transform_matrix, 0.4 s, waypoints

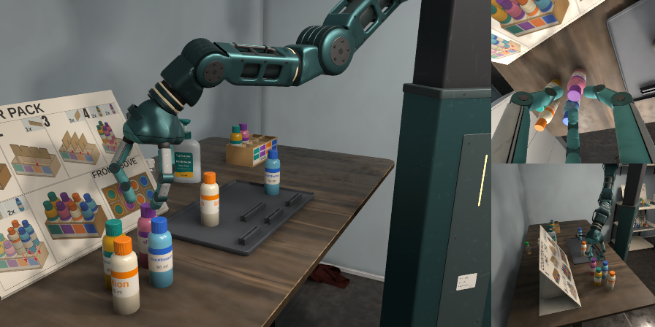R -77 606 127, -9 14 -99, -21 -97 -12, 39, tips 0 -28 152, 24 14 152, -24 14 153. Base. Camera -836 677 398, 92 -29 -27, -30 -95 1
matrix: 0.974 -0.205 -0.091 -0.077 -0.191 -0.971 0.142 0.606 -0.118 -0.121 -0.986 0.127; gripper: 0.039; thumb: 0.000 -0.028 0.152; index: 0.024 0.014 0.152; middle: -0.024 0.014 0.153
base: 0.000 0.000 0.000

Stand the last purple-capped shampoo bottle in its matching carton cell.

matrix: 0.974 -0.205 -0.092 -0.078 -0.191 -0.971 0.144 0.607 -0.119 -0.123 -0.985 0.107; gripper: 0.024; thumb: 0.000 -0.019 0.152; index: 0.018 0.010 0.153; middle: -0.016 0.009 0.153
